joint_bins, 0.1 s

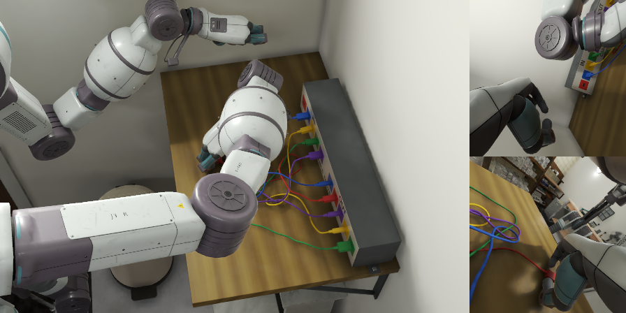R joints 85 -5 -97 64 107 -104 -147, 517 214 0, -17 15 -97, -81 -58 5, 15, tips 24 33 133, 26 83 135, 9 55 93. L joints 19 17 20 125 24 -64 -43, 652 445 179, 55 42 -72, -81 45 -36, 5, tips 24 -40 133, 27 -77 135, 9 -54 93. Torso joints 533. Base. Camera 418 -640 1205, 10 58 -81, 98 -18 -1

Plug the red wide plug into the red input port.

128 128 128 128 128 128 128 26 129 131 127 129 126 127 128 128 126 128 128 128 128 128 128 128 11 128 128 128 128 128 128 128 128 128 128 128 128 128
